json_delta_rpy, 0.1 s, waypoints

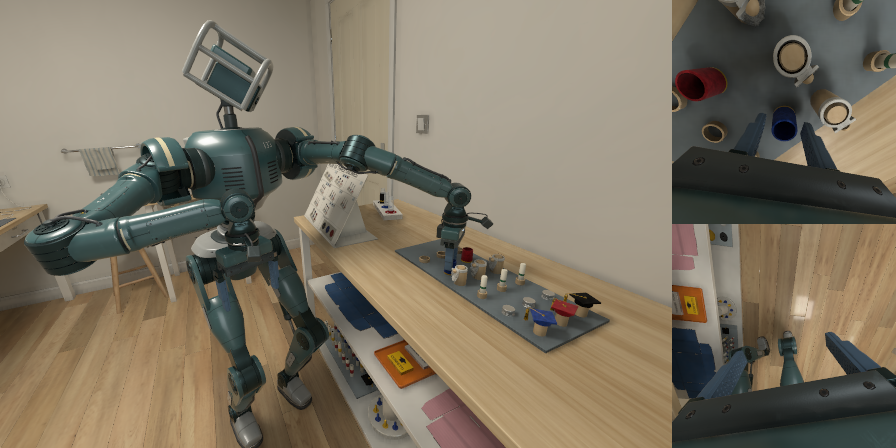R 379 -173 108, 0 0 -100, 0 -100 0, 110. L 576 375 45, 0 0 -100, 27 -96 0, 49. Base. Camera 953 -422 484, -70 63 -34, 68 73 -5

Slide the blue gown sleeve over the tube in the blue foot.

{"left": {"position": {"x": 0.0, "y": -0.3, "z": 0.5}, "rotation": {"roll": 0.1, "pitch": 0.2, "yaw": 0.3}, "grip": 0.28}, "base": {"forward": 0.2, "left": -0.1, "turn_left": 0.0}}
